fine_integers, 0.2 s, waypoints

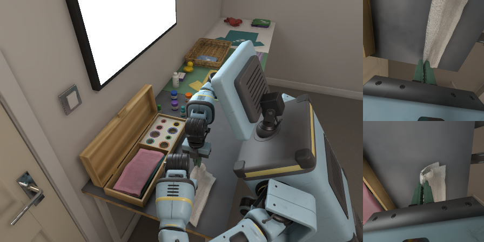R 394 46 90, -7 0 -100, -100 0 7, 4. L 392 236 89, -6 0 -100, -100 -2 6, 4. Base. Camera 205 697 899, 28 -71 -64, -93 -36 -2
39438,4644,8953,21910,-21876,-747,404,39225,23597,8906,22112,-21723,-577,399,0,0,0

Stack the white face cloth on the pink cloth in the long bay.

39224,4553,11655,22150,-21926,-371,0,39147,23465,11708,22255,-21867,-200,0,0,3,1
